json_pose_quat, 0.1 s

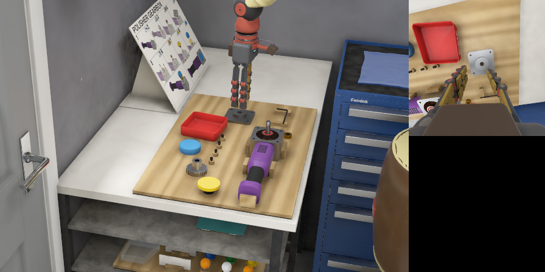R 598 -264 90, 0 0 -100, -19 -98 0, 52. Base. Camera 385 1549 943, 15 -87 -48, -98 -19 2
{"arm": {"position": [0.598, -0.264, 0.090], "rotation": [0.000, 0.995, -0.097, 0.001], "gripper": 0.052}, "base": [0.000, 0.000, 0.000]}

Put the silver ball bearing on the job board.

{"arm": {"position": [0.580, -0.230, 0.132], "rotation": [0.000, 0.995, -0.097, 0.000]}}
